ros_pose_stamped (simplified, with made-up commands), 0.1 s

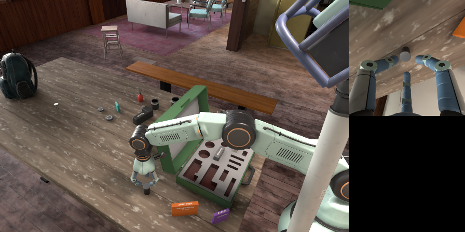R 331 593 97, 0 0 -100, -95 33 0, 41, tips 0 -29 147, 25 14 147, -25 14 147. Base. Camera -299 671 921, 76 -25 -60, -30 -95 1
pose: {position: {x: 0.3307, y: 0.5925, z: 0.0970}, orientation: {x: 0.580, y: -0.815, z: 0.002, w: 0.001}}
gripper: {position: 0.0410}
thumb: {thumb_x: 0.0000, thumb_y: -0.0287, thumb_z: 0.1466}
index: {index_x: 0.0245, index_y: 0.0143, index_z: 0.1469}
middle: {middle_x: -0.0246, middle_y: 0.0141, middle_z: 0.1470}
base: {forward: 0.0000, left: 0.0000, turn_left: 0.000}

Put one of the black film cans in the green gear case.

pose: {position: {x: 0.3334, y: 0.5935, z: 0.0818}, orientation: {x: 0.582, y: -0.813, z: 0.000, w: -0.004}}
gripper: {position: 0.0403}
index: {index_x: 0.0245, index_y: 0.0142, index_z: 0.1469}
middle: {middle_x: -0.0246, middle_y: 0.0140, middle_z: 0.1470}
